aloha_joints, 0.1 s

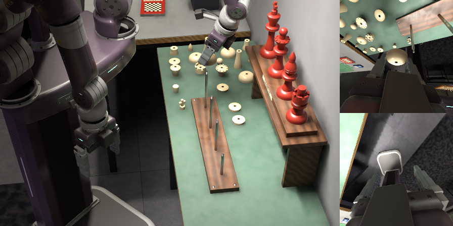R joints -8 14 24 129 0 12 8, 315 -151 202, 0 0 -100, 0 -100 0, 94. L joints 37 25 28 103 -15 47 -12, 255 385 199, -41 -8 -91, 22 -98 -1, 56. Torso joints 804. Base. Camera 1049 -726 1163, -49 57 -66, 77 64 -2
[0.640, 0.440, 0.493, 1.797, -0.254, 0.819, -0.208, 0.60, -0.144, 0.250, 0.427, 2.251, -0.004, 0.215, 0.148, 1.00, 0.804, 0.000, 0.000, 0.000]

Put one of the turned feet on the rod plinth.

[0.511, 0.477, 0.446, 1.726, -0.179, 0.911, -0.188, 0.53, -0.144, 0.250, 0.427, 2.251, -0.001, 0.215, 0.144, 1.00, 0.804, 0.000, 0.000, 0.000]
